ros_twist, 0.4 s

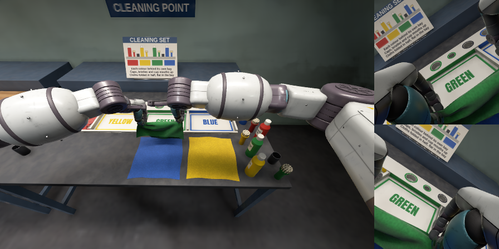R 674 40 180, 0 0 -100, 100 -2 0, 0, tips 20 55 150, 30 66 153, 6 69 153. L 673 221 164, -1 0 -100, -100 1 1, 0, tips 23 -53 150, 30 -72 154, 6 -74 153. Base. Head 0 46. Camera 202 0 633, 70 0 -72, 0 -100 0

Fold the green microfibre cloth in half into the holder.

right_twist: {linear: {x: 0.105, y: 0.005, z: -0.001}, angular: {x: 0.00, y: 0.00, z: 0.00}}
right_gripper: {position: 0.000}
right_thumb: {thumb_x: 0.000, thumb_y: 0.000, thumb_z: 0.000}
right_index: {index_x: 0.000, index_y: 0.000, index_z: 0.000}
right_middle: {middle_x: 0.000, middle_y: 0.000, middle_z: 0.000}
left_twist: {linear: {x: 0.104, y: 0.006, z: -0.002}, angular: {x: 0.00, y: 0.00, z: 0.00}}
left_gripper: {position: 0.000}
left_thumb: {thumb_x: 0.000, thumb_y: 0.000, thumb_z: 0.000}
left_index: {index_x: 0.000, index_y: 0.000, index_z: 0.000}
left_middle: {middle_x: 0.000, middle_y: 0.000, middle_z: 0.000}
cmd_vel: {linear: {x: 0.000, y: 0.000}, angular: {z: 0.000}}
head: {pan: 0.00, tilt: 0.00}
